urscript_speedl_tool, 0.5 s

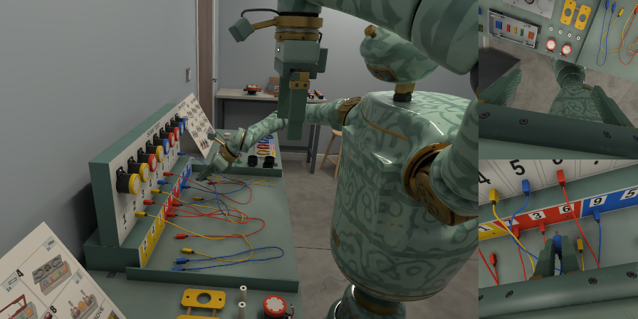R -120 495 1040, -70 71 5, 7 0 100, 12. L 83 129 491, 0 100 0, 0 0 100, 110. Base. Camera 620, 1 38 93, 100 -4 0

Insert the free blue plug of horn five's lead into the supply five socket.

speedl(in_tool([0.024, 0.230, 0.022, 0.00, 0.00, 0.00]), a=5) # right
rq_move(255) # right
speedl(in_tool([0.000, 0.000, 0.000, 0.00, 0.00, 0.00]), a=5) # left
rq_move(0) # left
set_base([0.000, 0.000, 0.000])
